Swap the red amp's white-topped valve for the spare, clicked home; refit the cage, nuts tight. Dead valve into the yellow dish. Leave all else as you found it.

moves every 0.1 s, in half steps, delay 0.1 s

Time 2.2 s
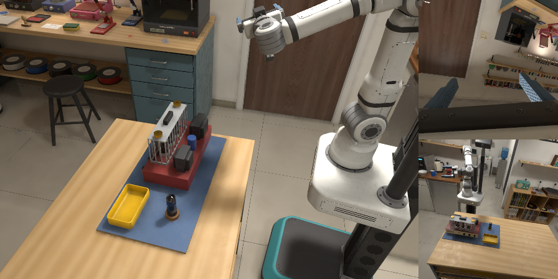C540 R540590513497507600407535495110e629556461

hold
B499500503
B498500509
B496500520
B493500534
R500500497 B491500547
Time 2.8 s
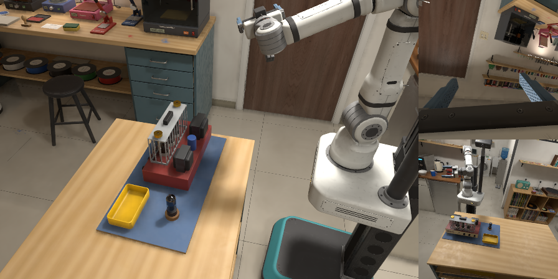C540 R540590511495508600407535493110e631556460

B489500560
B487500574
R500500497 B485500587
B485500597
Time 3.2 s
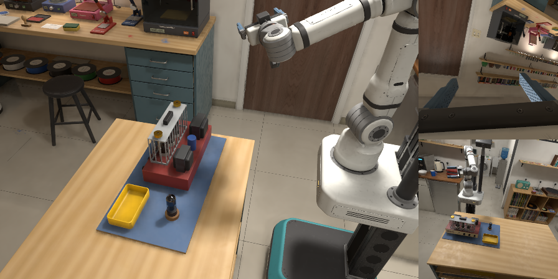C540 R539590501486507599408535485110e634556458

B484500606
B481498615
B481500620
R501498498500498500500 B482502624
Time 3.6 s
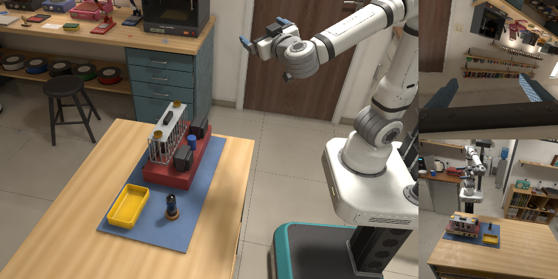C540 R540590479468507594412535467110e640556455

B480498625
B478497625
B482502620
B481500618
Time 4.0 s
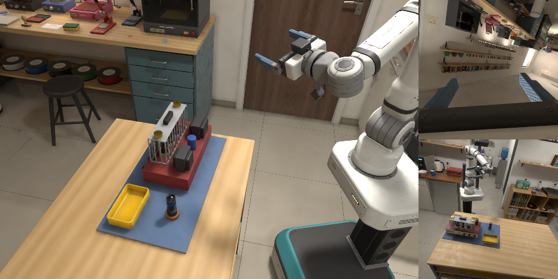C540 R546589452445508583423534446110e649556452

B478496609
B482500603
R495502494 B484502598
B483497588
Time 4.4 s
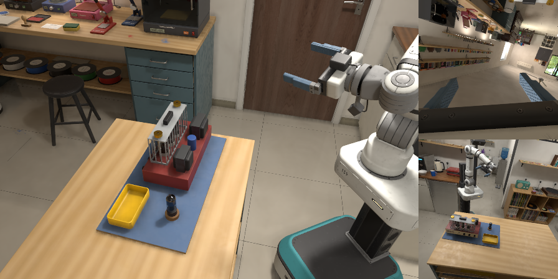C540 R557589425427508568438534429110e656556450

B486498578
B490501567
B491498555
R498500509 B492497542
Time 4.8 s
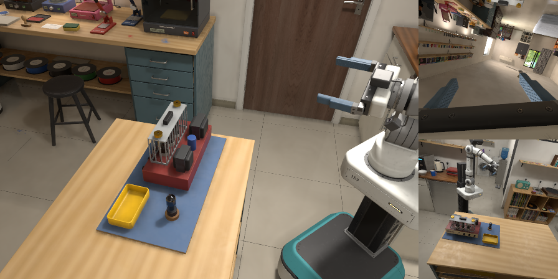C540 R568590406416507554452535420110e662556450

R501496516 B495498530
B498498522
R498500499500502500500 B506498521
B517498528
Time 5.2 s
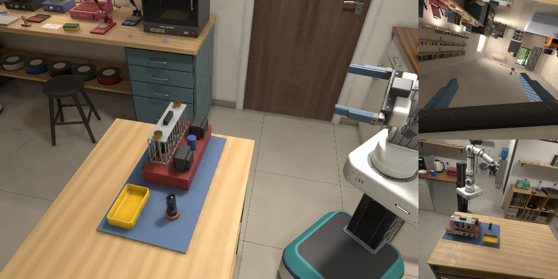C540 R573590400413507548457535417110e664556451

B528499540
B537499554
B545500569
R501500498 B550502580
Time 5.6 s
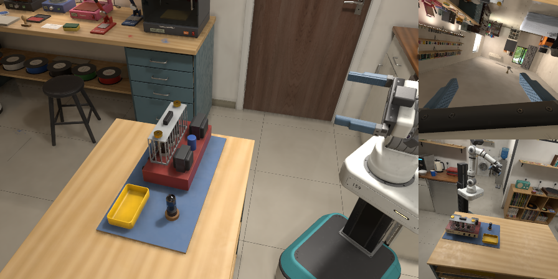C540 R569590390411508544461535415110e658556444

B552502586
B551503591
B548505587
B541506579
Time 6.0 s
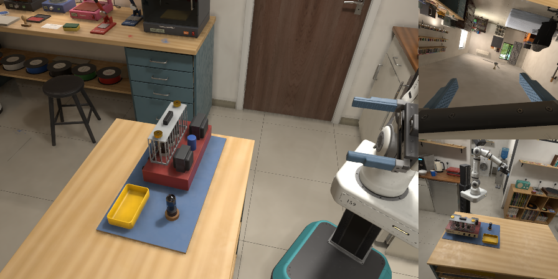C540 R565589359405508529475535410110e643556424

B532506566
B523508544
hold
R500500500 B503511498
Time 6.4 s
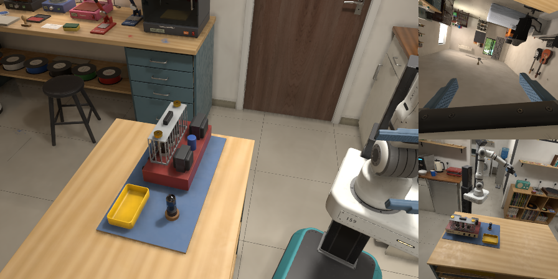C540 R570590338401508515489535407110e638556417

B501511487
R499498504 B503511476
B504511463
B505511449
